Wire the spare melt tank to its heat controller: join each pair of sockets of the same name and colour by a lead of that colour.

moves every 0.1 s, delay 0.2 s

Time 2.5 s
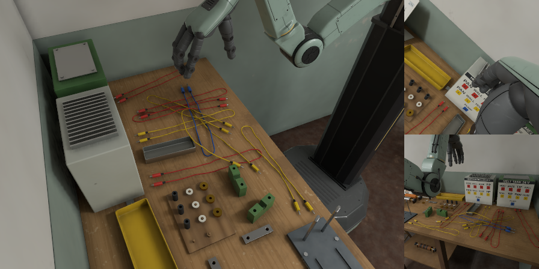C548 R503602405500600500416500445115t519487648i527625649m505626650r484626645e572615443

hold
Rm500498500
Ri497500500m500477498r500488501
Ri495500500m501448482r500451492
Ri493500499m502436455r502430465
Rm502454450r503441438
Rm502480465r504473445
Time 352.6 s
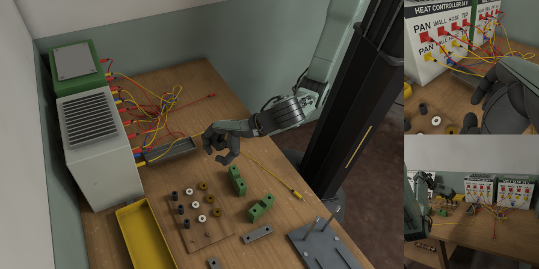C548 R509670381464588468433500574007t522538628i524575630m508552589r486549579e591659444

R547514497500484500500
R547514497500485499500
R547514496501485499500
R547514496501485499500
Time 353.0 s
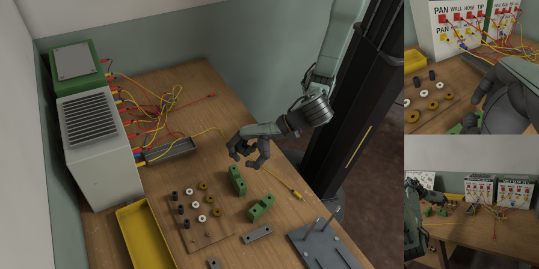C548 R531676380472588460417499556007t522538628i524575630m508552589r486549580e603663459

R546516497500486499500
R546517497497488500500
R543518497496492500500
R538518497495495500500
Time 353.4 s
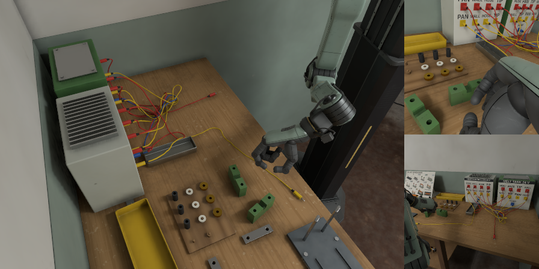C548 R552682378481588456407499537007t522538628i524575630m508552589r486549580e609664473

R529516497495497501500
R520512499496499501500
R511507499
R504503499499500499500
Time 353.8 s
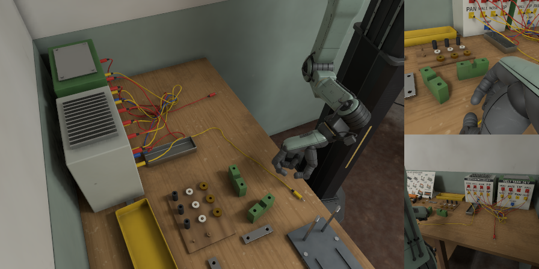C548 R567689377482584449405499531007t522538628i524575630m508552589r486549580e608663483

R501501499
hold
hold
R500500500500497500500
R500501499500493500500t500502499i500497499m500500499r500500499
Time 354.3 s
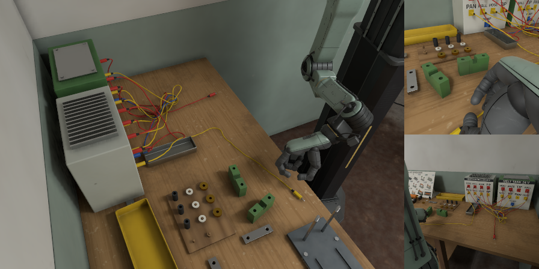C548 R569690377483583448405500531007t522538628i524575630m508552589r486549580e608663485

R500502498501489500500t500501500i500499500m500500501r501500500
R500503498502486501500i500499500m500501500
R501503497502484501500t500500501m500500501r500500501
R501503497501484500500
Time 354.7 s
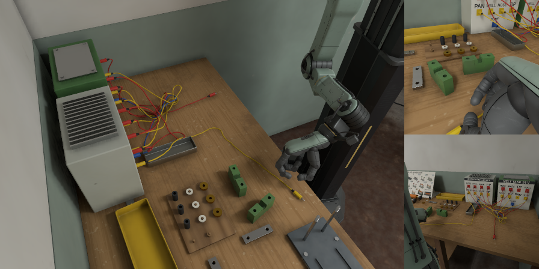C548 R569691376488584447402500522005t522539628i524573630m508552589r486549579e608662488

R500504497501484500500
R500503497501483500500
R501503497501483501500
R501503496501483501500
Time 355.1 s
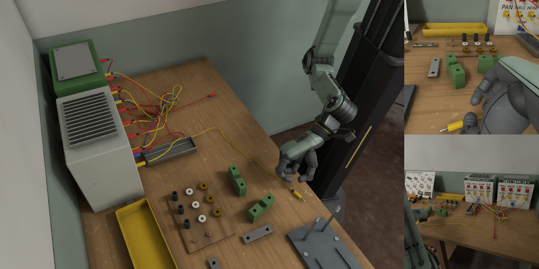C548 R570693375501585448400499497005t522539629i524574630m508552590r486549580e611661493

R500503496502483500500
R500503497502484500500
R500503496501484501500
R501503496501483501500
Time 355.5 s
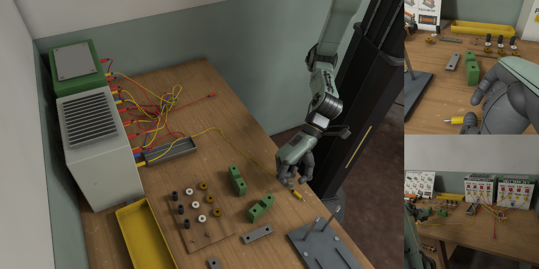C548 R571694373514587452404499471005t522539629i524574630m508552590r486549580e615661495

R501502496502483500500
R500502496502484500500
R500503496501485500500
R501505496501486500500
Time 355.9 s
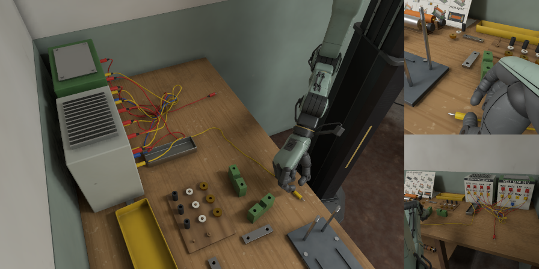C548 R572695372525588459415499447005t522539629i524574630m508552590r486549580e618661491

R501509497501490501500
R500513499500495501500
R500512500500498500500
R500510501
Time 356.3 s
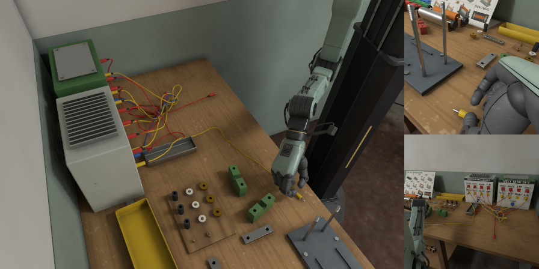C548 R573698370532589467427500431005t522539629i524574630m508552590r486549580e617662486

R500508500
R500507500
R500504500
hold
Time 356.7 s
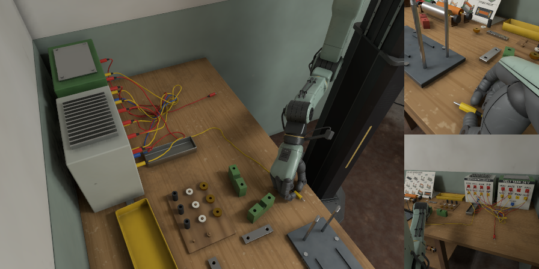C548 R573703370532589467429500430005t522539629i524574630m508552590r486549580e618662486

hold
Rt499503500i500497500
Rt499504500i500495500
hold
Rt499503500i500495500
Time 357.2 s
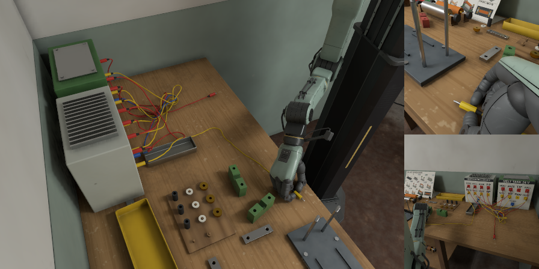C548 R573703370532589467429500430003t523540628i524572630m508552590r486549580e618662486

Rt499499500i500499499
Rt500502499i501497498m500500497r500500498
Rt500506497i501494496m500499496r500500496
Rt500507497i501493497
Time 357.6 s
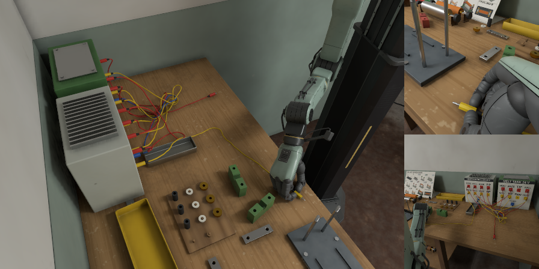C548 R573703370532589467429500430000t523542628i524569630m508552590r486549580e618662486

Rt500508497i501493497m500500496r500500496
Rm500500496r500500497
Rt501508497i501493497m500500496r500500497
Rm500500496r500501497
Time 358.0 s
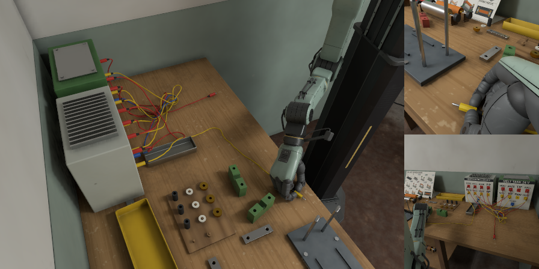C548 R573704370532589467429500430000t523543627i525567630m508552585r486549575e618662486

Rm500500496r500501497
R499497501t501513494i502488494r500501497
R496490503499499499500t502517491i503484491m500501497r500501497
R490481508497499497500t502513494i503487493r500501497
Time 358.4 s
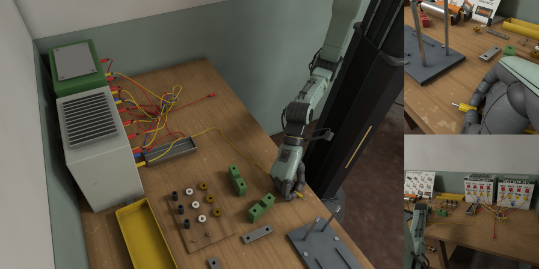C548 R573704370532589467429500430000t523543628i525567630m508552579r486550571e618662486

R483476514494498494500t502509496i502491495m500501497r500501497
R478474518493498493500t501508497i499493496m500501498r500501498
R475473520493498493500t502510495i499491495m500501499
R474473520494499493500t502512494i501490494
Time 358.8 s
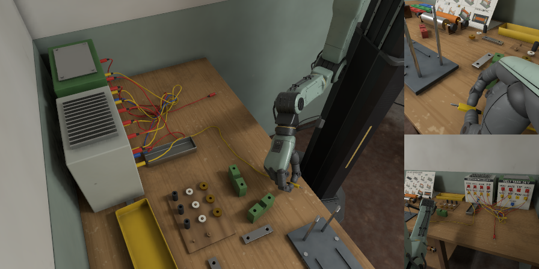C548 R567695375539584462430500428000t522543628i527567630m508553576r486551567e620662485

R471476523495501494500t502514493i502488493
R466479528495505495500t502515492i502486492
R463484532497510496500t503517491i503485491
R461490534499513498500t503518490i503484490
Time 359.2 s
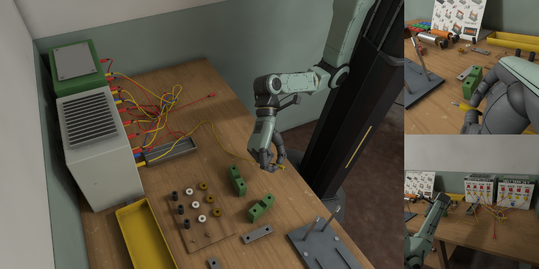C548 R555683384546576454430500429000t522544628i525567630m508554576r486552567e620663478

R460494534500515500500t503519490i503482489
R460495533501516500500i502482489
R460495533501517500500
R460495534501517500500
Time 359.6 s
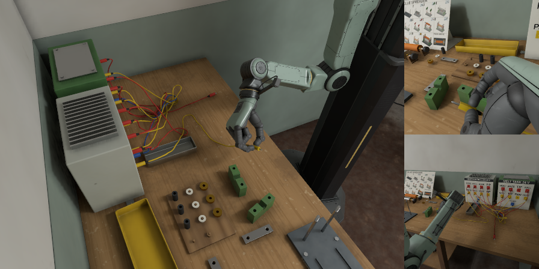C548 R538678399537574444417500445000t522544628i525567631m508554576r486552567e619663474

R461496533502517500500
R462496532503518500500
R465495530504519500500
R469496527504518500500
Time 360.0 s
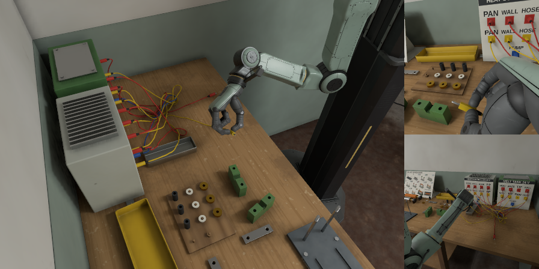C548 R520676413522574437405500468000t522544628i525567631m508554576r486552567e616663472

R471497524505518500500
R473497522506518499500
R475496521506518499500
R475496520506519499500
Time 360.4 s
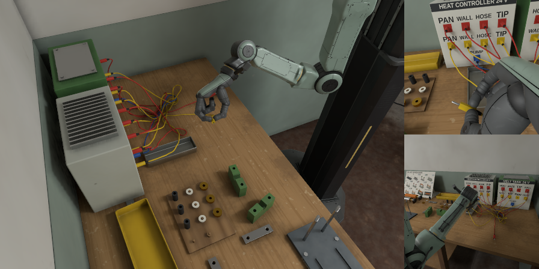C548 R505674425506578438400502494000t522544628i525567631m508554576r486552567e612664471

R475496520506519499500
R475496520506518499500
R475497520505518499500
R474496520505518500500
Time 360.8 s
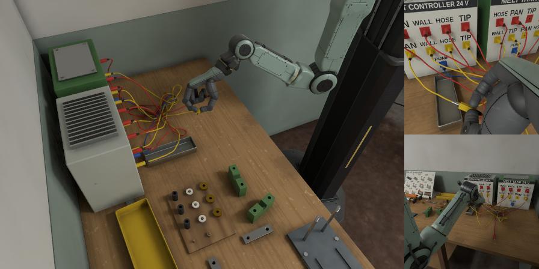C548 R494673435491583445402504522000t522544628i525567631m508554576r486552567e607664471

R475496520506518500500
R475496520506517499500
R472496521505517499500
R469496524505518499500
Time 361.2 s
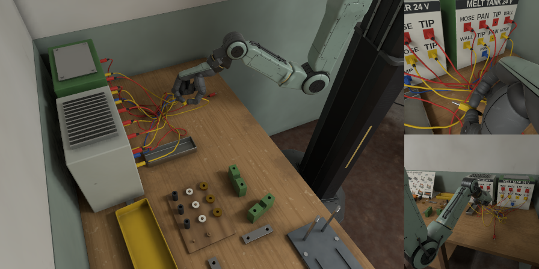C548 R482671444479587455412503547000t522544628i525567631m508554576r486552567e600663470

R466496528504518499500
R463495530503517500500
R461494532502517500500
R460494533501517500500
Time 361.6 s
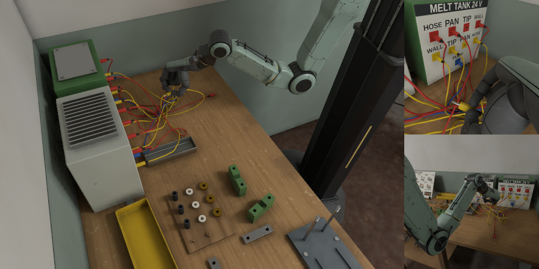C548 R467670456470589467427501569000t522544628i525567631m508554576r486552567e587661468

R460494533501516500500
R460494533501516500500
R459496531500515500500
R458498529500515500500
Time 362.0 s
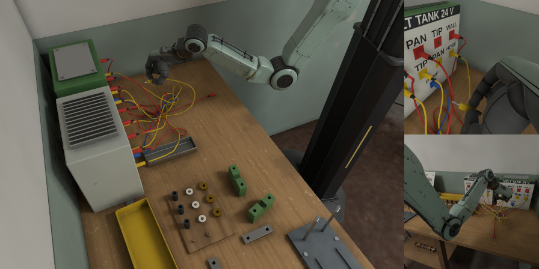C548 R449667471463590476446501584000t522544628i525567631m508554576r486552567e569656468

R458504523501512501500
R458512514501508501500t504519489
R460518507501506500500
R464520500
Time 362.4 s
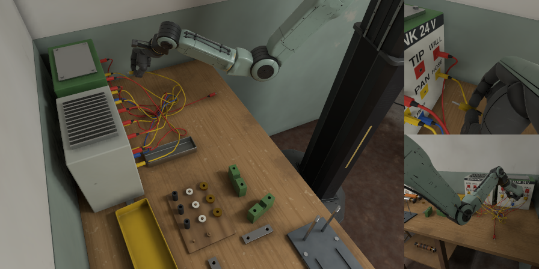C548 R431668483460590484464501593000t522544628i525567631m508554576r486552567e552647469

R471521496
R480516496
R487510497t502519490
Rt502518490
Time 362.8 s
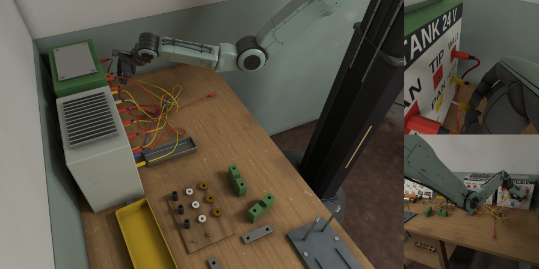C548 R416677484460590486468500595000t523544628i525567631m508554576r486552567e539637468

R499501499t502517491i503483490
Rt502512494i502487493m500501499r500501500
Rt501509496i501491495
Ri502490495
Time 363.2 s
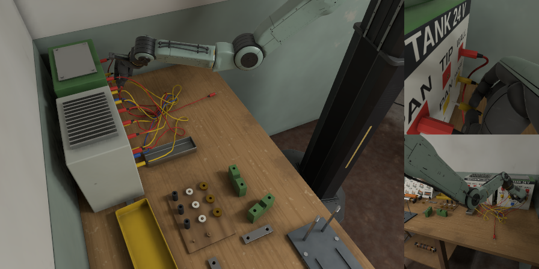C548 R414678483459590486468500595000t522544629i525567631m508554576r486552567e536634468

hold
hold
hold
R500500500501499499500
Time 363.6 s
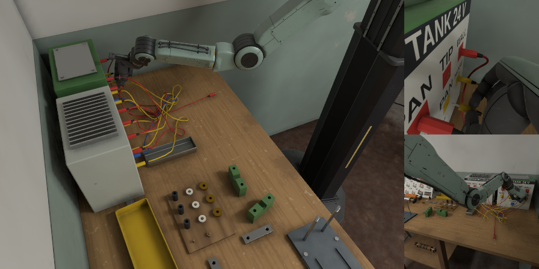C548 R414678483459590486468500595000t522544629i525567631m508555575r486552567e536634468

R500500500501499497500
R499499500502499495500
R500499500503498494500
R500499500502498495500
R500500500501499496500
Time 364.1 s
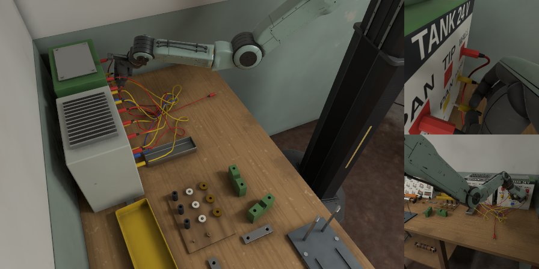C548 R414679483463592487466500594000t522544629i525567631m508555575r486552567e535632467

hold
hold
hold
hold
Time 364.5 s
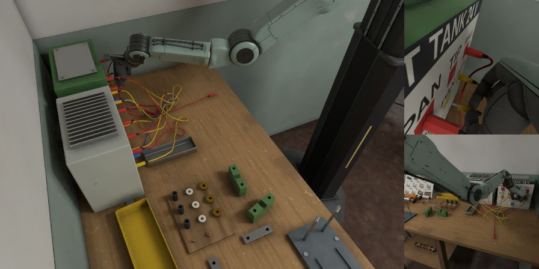C548 R414678483469594488465500594000t522544629i525567631m508555575r486552567e532630467

hold
R498500499
R496499498500501500500t501508496i501491495m500499501r500499500
R496499498
R496500498i501492496
R495500498
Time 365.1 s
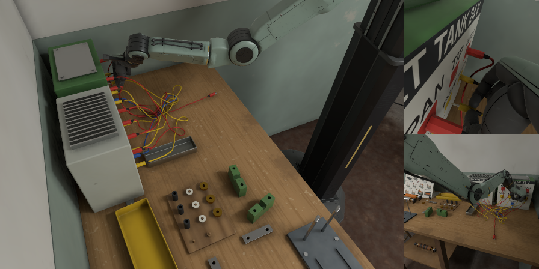C548 R413678483469594488465500594000t522544629i524567631m508554575r486552567e531629467

R496499498t501507497
hold
R498500499t502508496
Rt502509496i502491495
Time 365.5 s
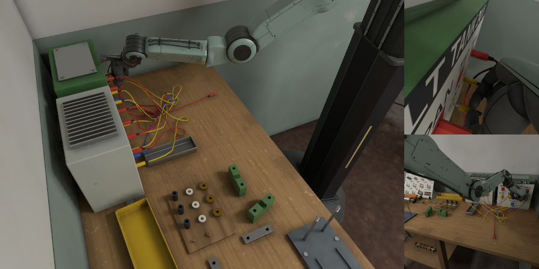C548 R411678482469594489466500594000t521544629i524567632m508554576r486552567e530627466

Rt502511495i502489494
Rt502512494i502488493
Rt503515492i503485491r500500501
Rt504521487i505479486
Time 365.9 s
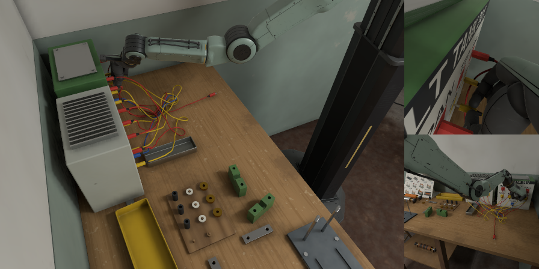C548 R411678482468594489465500594000t521544629i524567631m508554576r486552567e529626466

Rt504522487
R498500499
R497500499
R496500498
hold
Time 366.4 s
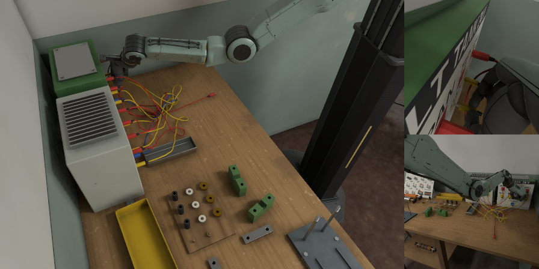C548 R411678482469594489465500594000t521544629i524567631m508554576r486552568e529626466

R498500499
hold
hold
R498500499499500503500t504519489i504482488r500500499
R498500499498500505500t503515492i503485491
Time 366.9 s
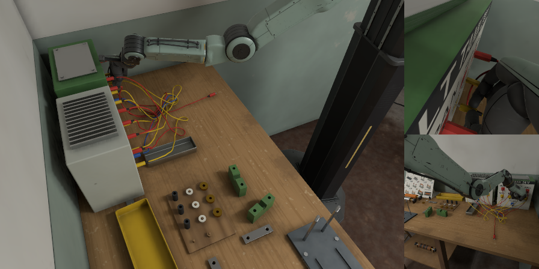C548 R410678482469594489465500594000t521544629i524567631m508554576r486552568e528625466

R499500500497500507500t503513494i503487493
R499499500496500509500t502511495i502489494
R499499499496500510500t502510495i500490494
R500500499496500510500t502509495i499491494
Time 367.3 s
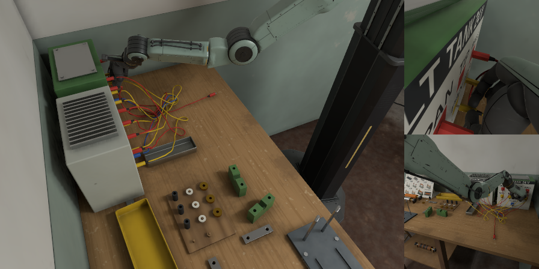C548 R410678482462592486465500594000t521544629i527567632m508554576r486552567e532629467

R500501499496500510500t503508496i501491495
R500500500496500510500t502505497i501494496
R499500500496500509500t502504498i501494497r500500501
R499500500497500507500i500495497m500500501r500500502
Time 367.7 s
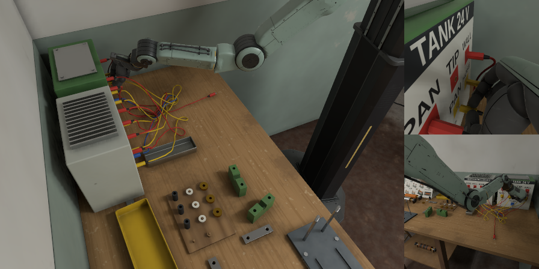C548 R410678481449584481465501594000t521544629i525567632m508554576r486552567e538636468

R500500499499500503500m500500502r500499502
R500500499500500498500m500500502r500499502
Rt501504499m500499503r500499502
Rr500499502
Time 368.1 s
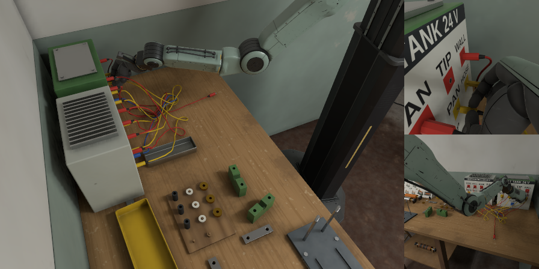C548 R409678481442578477465501594000t521543629i524567632m508554577r486551569e542640469

Rt501505498
Rt501504498m500500501r500500501
Rt501505498m500500502r500500502
R499500500t502508496i502491495r500500501
Rt502512494i503487493m500501499r500500499
Rt502514493i503486491m500501497r500501497
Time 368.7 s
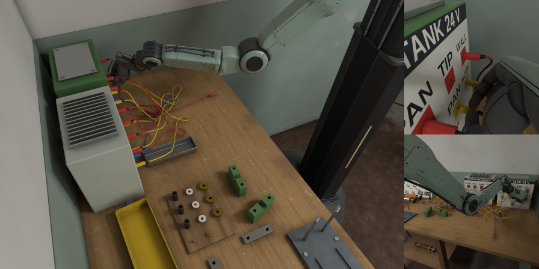C548 R409678481443579477465502594000t521543629i524567632m508553580r486550571e541639469

Rt503517491i503483489
R497500498t503519490i501481488m500500497r500501498
R495500497t504518490r500501498
R494500497i504481487m500501498
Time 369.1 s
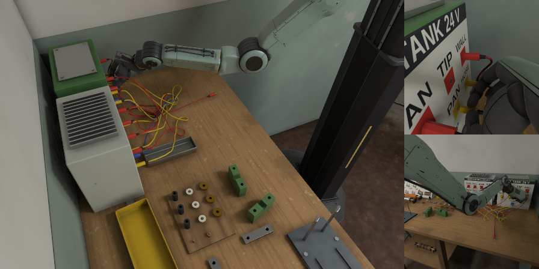C548 R409678481443579477465502594000t521544629i526567632m508554578r486551570e541639469

R492499496t505520489i504478485
R490499495t506522487i505476483
R490499495t507525485i506475481
R489499495
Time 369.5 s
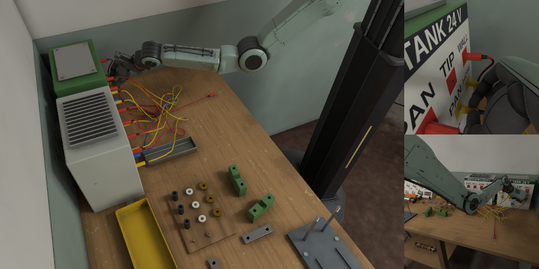C548 R408678481444579477466502594000t519544628i524567632m508554576r486552568e539637469

R490499495
R490499496
hold
hold
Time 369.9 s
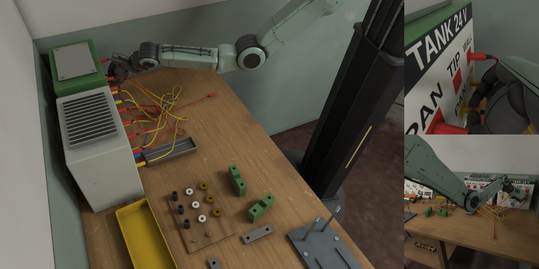C548 R407678480444580478466502594000t519544628i524568632m508555576r486552568e538636468

R495500498
R500500500
R501500501
R502500501501500500500
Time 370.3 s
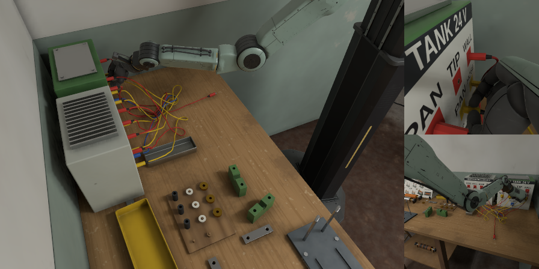C548 R407678480443579477466502594000t519545628i524568632m508555576r486552568e539636468

hold
Rt506521488i505478485m500500499r500500499
Rt505518490i504482488
Ri504481487
Rt503515492i503485490
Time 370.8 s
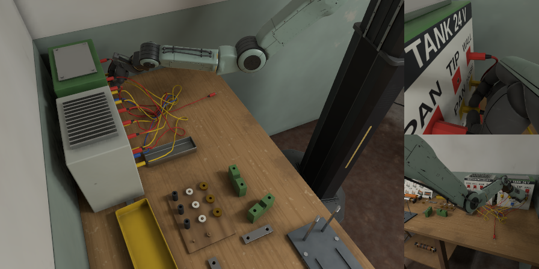C548 R407678480443579478466501594000t520544629i524567632m508555575r486552567e539637468

R502498501t501505497i501494497
R503495502t499500500i499500500
R507488503t499499500i498501500
R514480505t499500500i499500500
R523475506
